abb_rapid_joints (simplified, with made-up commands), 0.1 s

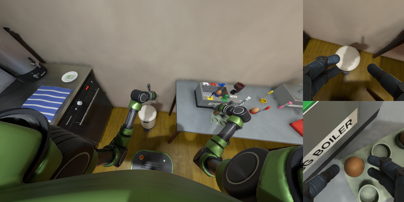R joints 39 8 100 40 -83 85, 535 -494 57, 34 -28 -90, -63 -77 0, 47, tips 0 -33 145, 12 32 147, -12 31 147. L joints -15 1 118 24 -74 106, 567 77 129, 55 10 -83, 18 -98 0, 46, tips 0 32 145, 12 -31 146, -12 -31 146. Torso joints 617. Base. Camera 102 7 808, 52 7 -85, 12 -99 0
T_ROB_R: MoveAbsJ [38.7,7.6,100.0,40.2,-82.9,85.0], v10, fine, tool0;
T_ROB_R: g_MoveTo 46.9;
T_ROB_R: Set_thumb [0.0,-32.5,145.2];
T_ROB_R: Set_index [11.5,31.8,146.6];
T_ROB_R: Set_middle [-11.5,31.3,146.6];
T_ROB_L: MoveAbsJ [-15.3,0.8,117.7,24.3,-73.5,105.8], v10, fine, tool0;
T_ROB_L: g_MoveTo 46.3;
T_ROB_L: Set_thumb [0.0,32.3,145.1];
T_ROB_L: Set_index [11.5,-31.1,146.3];
T_ROB_L: Set_middle [-11.5,-31.1,146.4];
Set_torso [616.6];
Set_base [0.0,0.0,0.0];

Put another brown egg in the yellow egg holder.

T_ROB_R: MoveAbsJ [38.6,7.2,98.3,40.3,-81.2,83.7], v150, fine, tool0;
T_ROB_R: g_MoveTo 47.0;
T_ROB_R: Set_thumb [0.0,-32.6,145.2];
T_ROB_R: Set_index [11.5,31.9,146.6];
T_ROB_R: Set_middle [-11.5,31.4,146.6];
T_ROB_L: Set_thumb [0.0,32.4,145.1];
T_ROB_L: Set_index [11.5,-31.3,146.3];
T_ROB_L: Set_middle [-11.5,-31.3,146.4];
